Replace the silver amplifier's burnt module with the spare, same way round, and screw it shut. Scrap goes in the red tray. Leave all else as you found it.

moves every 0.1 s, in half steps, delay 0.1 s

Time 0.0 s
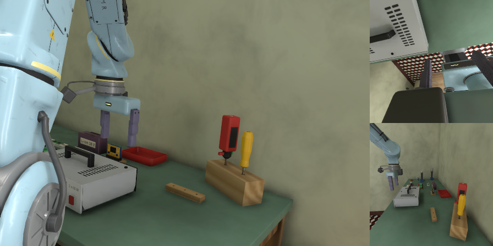C510 R459540414500600500583500444072e459438349

hold
B500503500
B500509500
B500519500
B500529500
B500538500
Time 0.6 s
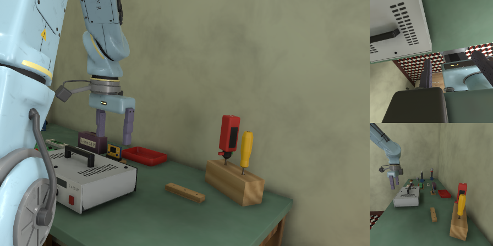C510 R453540418500600501583500444072e453438353

B501546500
B501552499
B500558499
B500561500
B500566500
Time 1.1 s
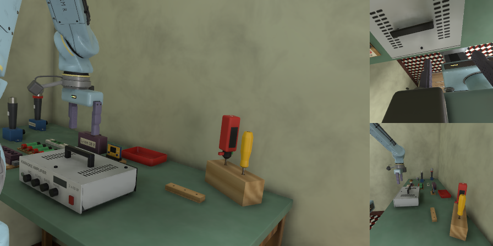C510 R430540434500600501583500444072e430438369

B500567500
B501567500
B501565499
B500562499
B500558500
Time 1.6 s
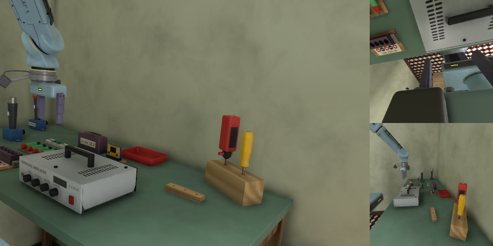C510 R401540455500600500583500444072e400438390

B500553500
B500546500
B500538500
B500530500
B500520500
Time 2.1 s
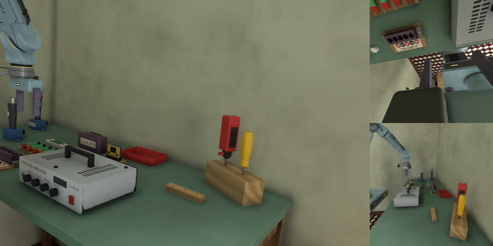C510 R381540468501600500583500444072e381438403

B500510500
hold
hold
hold
hold
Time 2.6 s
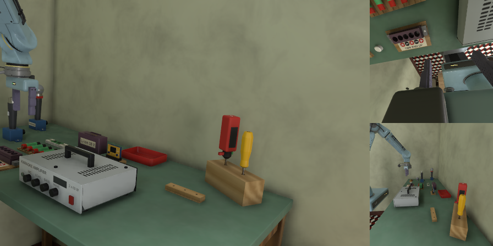C510 R379540469500600500583500444072e379438404

hold
R530504501503502497484
R562506503507506495500
R588508504510510492500
R601510505513510489500
R608512506513510489500
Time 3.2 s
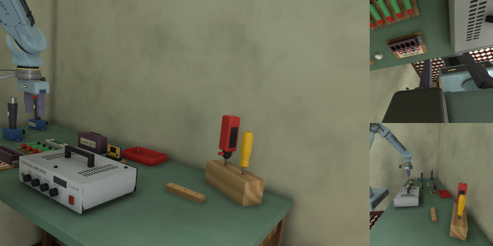C510 R393541470505600506580499440056e383438404

R610512506513512490500
R607510505513512490500
R607508505513510489500
R608510506513510489500
R607510505513512489500
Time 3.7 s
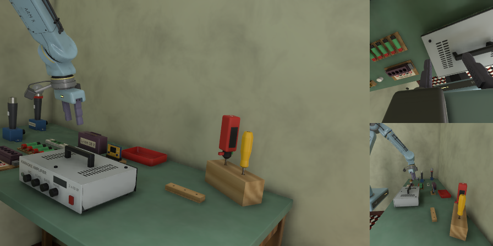C510 R423544471516597516574499432056e391440407

R609510504513512489500
R610510506510510487500
R610510506510510487500
R607510505512512487500
R609510504512512487500
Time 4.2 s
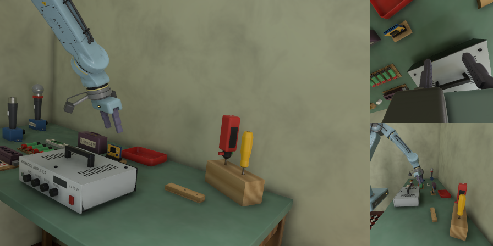C510 R453547472528593524566499425056e402445412

R608510506510510487500
R610508506510510487500
R609508504509512486500
R609510504509512486500
R608510506511510485500
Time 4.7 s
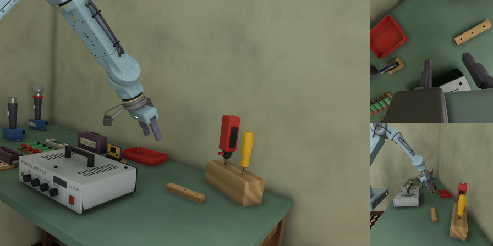C510 R483550472542586528558499418056e416453417

R609508504512510487500
R607508503510512487500
R592508504508510488500
R571506504507508491500
R540502503504504494500
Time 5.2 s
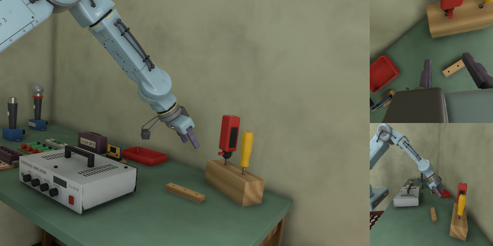C510 R510552473554578531550500413056e429464420

R513500501
hold
hold
R516508496
R535516490
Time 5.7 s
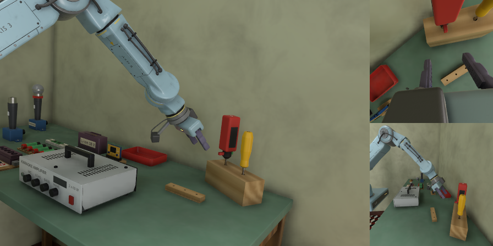C510 R514552473556577531549500413056e431465420

R552522486500502500500
R556524484
R552522490
R543518496
R532512504
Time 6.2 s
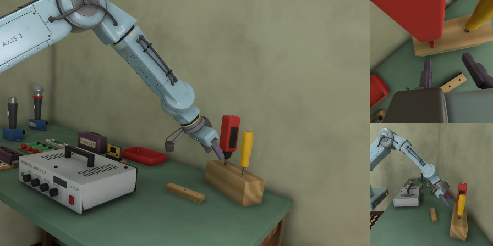C510 R527558469556577531548500412056e442473418

R523506510
R517504510
R511502506
R495496498
R475486491
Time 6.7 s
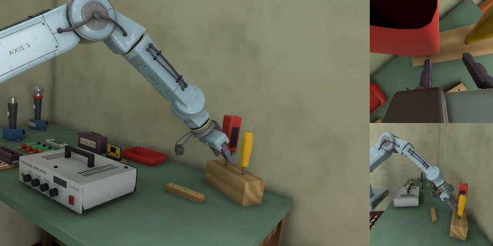C510 R532560471556577531548500412056e444476418

R465468494499502503500
R466452501498500505500
R475440514497500508500
R489434526495500509500
R495440530495500509500
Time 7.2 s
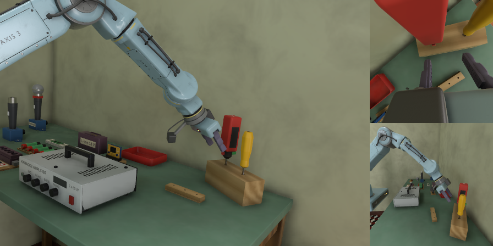C510 R525548472553579529548500412056e437468417

R496450521496500506500
R498472512
hold
hold
R500500500
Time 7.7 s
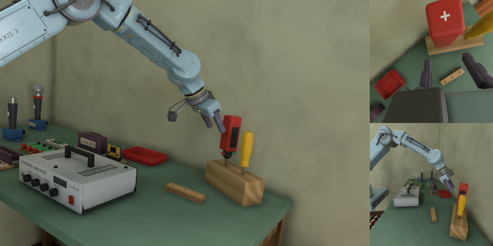C510 R524539476551582527548499412056e436467417

R501500502501500502503
R513502506
R528504510500498500500
R541506516
R543506517
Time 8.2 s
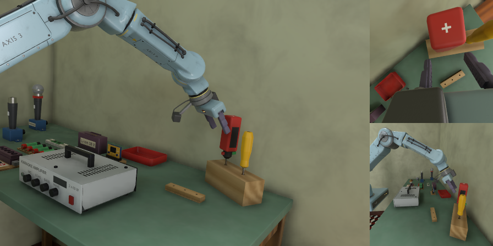C510 R529540478550582527548500413059e441472418

R540506519
R535504518
R530502516
R522502513
R511500506
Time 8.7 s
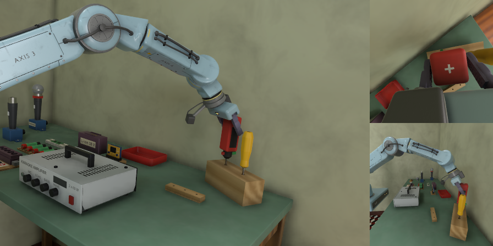C510 R538541482550582527548500412059e447483421

R503500503
R500498500
hold
R500500500500500500460
R501500497500500500460
R501502497500500500460
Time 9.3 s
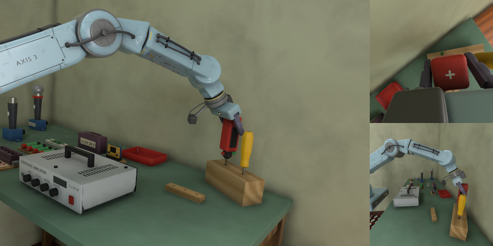C510 R539541482550582528548500412056e448484421

R501500497500500500460
R502496499500500500460
R500474500500500500490
R500448500500500500490
R497420499502500499490
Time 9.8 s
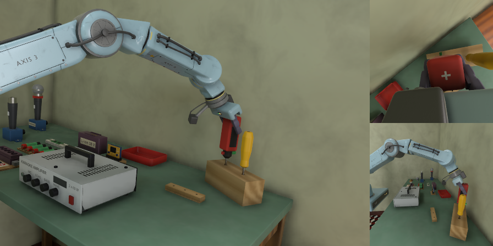C510 R539538481550582527548500412042e448483420

R497410497
R484412493
R468422485
R447450476
R436480469
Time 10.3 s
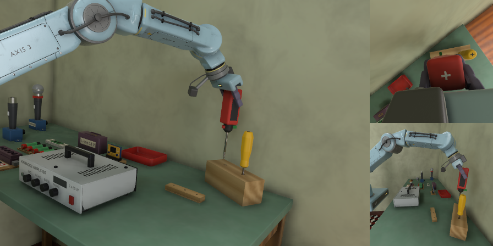C510 R535517479550582528548500412041e441471416

R428496466
R419498459
R406498453
R399498452499500498500
R400498454
